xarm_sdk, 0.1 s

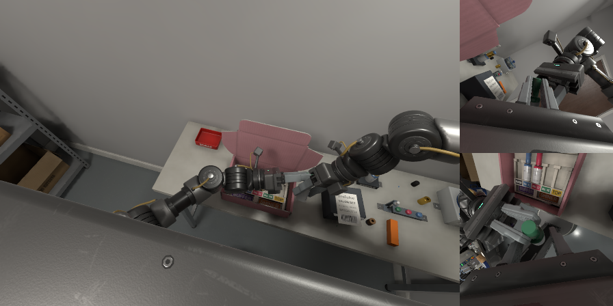R 394 -134 221, -22 47 -86, 34 -79 -52, 52. L 432 -128 249, 23 -95 20, -63 1 78, 18. Base. Head 15 58. Camera 117 18 794, 52 14 -84, 26 -97 0
right.set_servo_cartesian([394.1, -134.4, 221.2, -148.9, 1.0, 23.8])
right.set_gripper_position(401)
left.set_servo_cartesian([431.8, -128.1, 248.6, 75.8, -36.4, 22.2])
left.set_gripper_position(136)
base.move(0.0, 0.0, 0.0)
head.move(15.0, 57.6)

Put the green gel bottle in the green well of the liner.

right.set_servo_cartesian([397.1, -141.0, 233.1, -148.9, 1.0, 23.8])
left.set_servo_cartesian([435.3, -126.2, 244.9, 78.9, -36.7, 21.3])
left.set_gripper_position(0)
base.move(-0.1, 0.0, 0.0)
head.move(15.1, 57.5)
